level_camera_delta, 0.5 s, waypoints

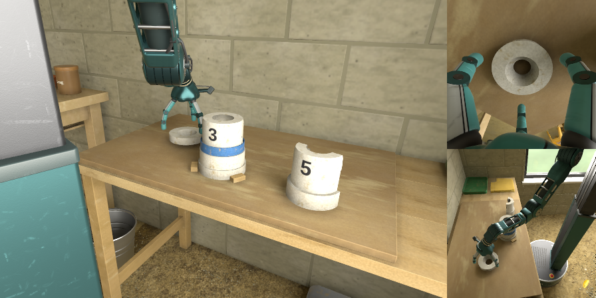R -126 332 1023, 0 100 3, -24 3 -97, 143, tips 0 -80 153, 69 40 153, -69 40 152. Base. Camera 412, 1 38 92, 100 -2 0

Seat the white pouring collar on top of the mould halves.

R500509501496500500501i499500499m500500501 B500500500
